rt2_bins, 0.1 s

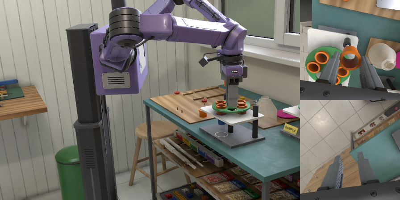R 455 -355 266, 0 -1 -100, -6 100 -1, 32. L 494 100 233, 0 1 -100, 87 49 0, 41. Base. Camera 324 -1486 634, -11 95 -30, 99 10 -7

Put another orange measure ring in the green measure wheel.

0 128 128 128 128 128 128 169 129 116 118 128 128 128 252 128 128 128
